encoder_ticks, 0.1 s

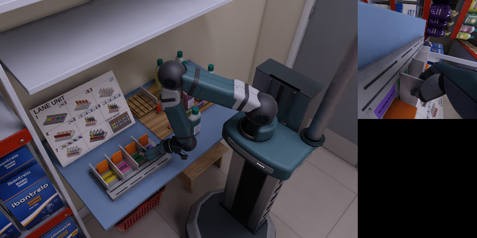R joints 50 63 133 -82 -68, 331 -368 925, -3 -84 -54, 100 -5 2, 0, tips 15 41 123, 21 52 125, 4 54 124. Torso joints 796. Base. Camera 799 349 2022, -48 -50 -72, -73 69 1
2622,2768,3563,1117,1278,0,15,41,123,21,52,125,4,54,124,796,0,0,2048

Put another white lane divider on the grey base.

2623,2778,3557,1113,1277,0,22,80,99,19,25,109,5,38,115,796,0,0,2048
